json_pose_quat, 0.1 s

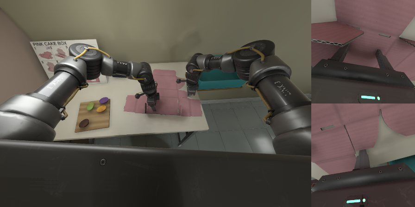R 584 -218 13, 0 -12 -99, 100 -2 1, 0. L 493 27 16, 0 -17 -99, 100 -2 0, 80. Base. Head 3 60. Camera 112 3 683, 50 3 -87, 5 -100 0
{"right": {"position": [0.584, -0.218, 0.013], "rotation": [0.045, 0.714, 0.697, -0.042], "gripper": 0.000}, "left": {"position": [0.493, 0.027, 0.016], "rotation": [0.059, 0.711, 0.698, -0.059], "gripper": 0.080}, "base": [0.000, 0.000, 0.000], "head": [0.050, 1.049]}

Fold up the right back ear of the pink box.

{"right": {"position": [0.587, -0.206, 0.012], "rotation": [0.043, 0.714, 0.698, -0.043], "gripper": 0.001}, "left": {"position": [0.493, 0.027, 0.003], "rotation": [0.061, 0.711, 0.697, -0.062]}}
